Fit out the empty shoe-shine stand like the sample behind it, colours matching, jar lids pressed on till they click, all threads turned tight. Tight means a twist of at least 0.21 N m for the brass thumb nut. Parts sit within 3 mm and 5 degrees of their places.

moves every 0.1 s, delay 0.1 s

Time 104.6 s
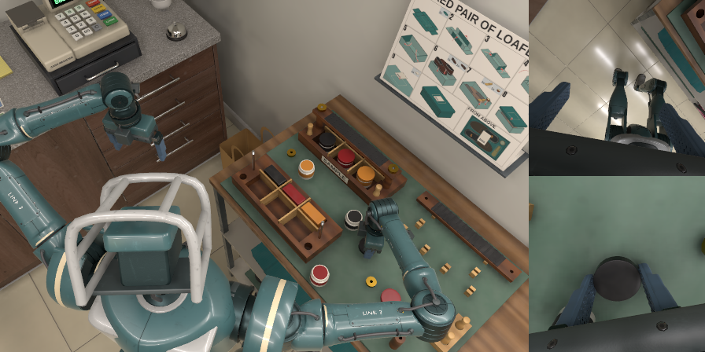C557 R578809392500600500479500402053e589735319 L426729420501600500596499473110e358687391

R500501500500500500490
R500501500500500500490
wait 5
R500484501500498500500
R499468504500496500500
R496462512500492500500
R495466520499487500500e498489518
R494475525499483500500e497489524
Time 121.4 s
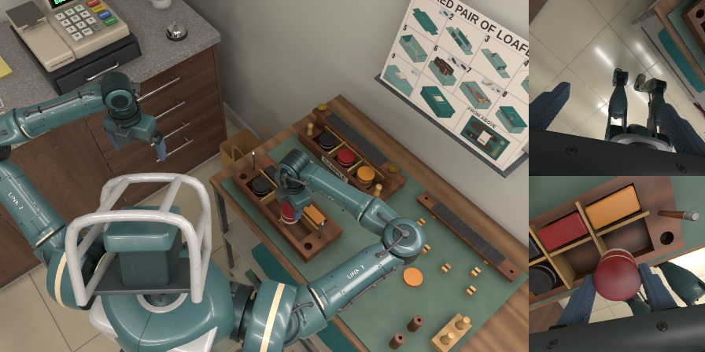C557 R519778407500600500551500414053e577721355 L426729420501600500596499473110e358687391

R484510531501489500500e480504526
R490516519501493500500
R496512508
hold
R501500500
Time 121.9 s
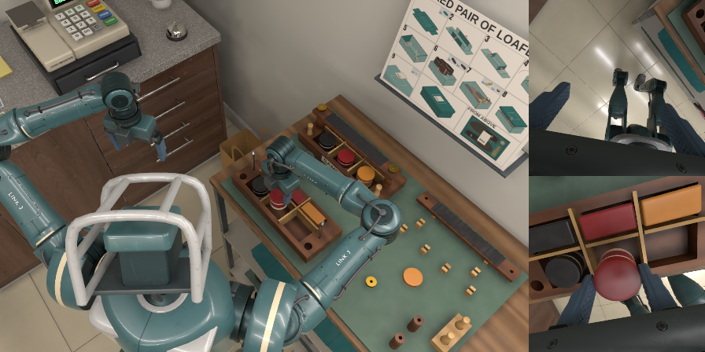C557 R513783419500600500562500422053e567723367 L426729420501600500596499473110e358687391

hold
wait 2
R500509500
R499518501499499500500
R499522501
R500521501
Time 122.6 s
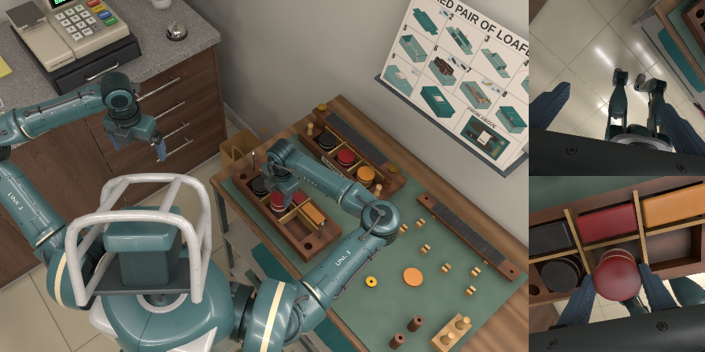C557 R513788420500600500563500422053e567726368 L426729420501600500596499473110e358687391

R501520500
R500517500
R500510500
R500504500
hold
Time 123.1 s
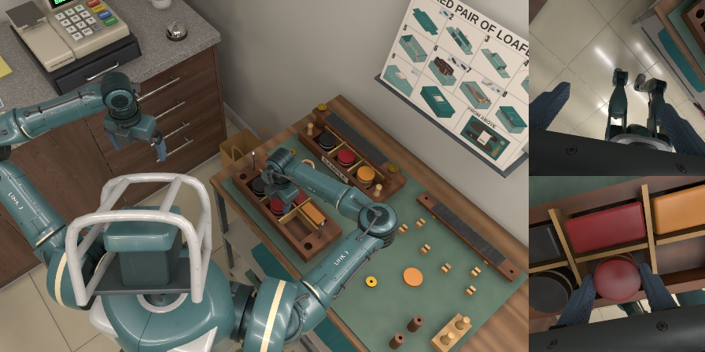C557 R513796420500600500563500422053e567730369 L426729420501600500596499473110e358687391

hold
R500501500500500500510
R500501500500500500505
R500498499
R500485499
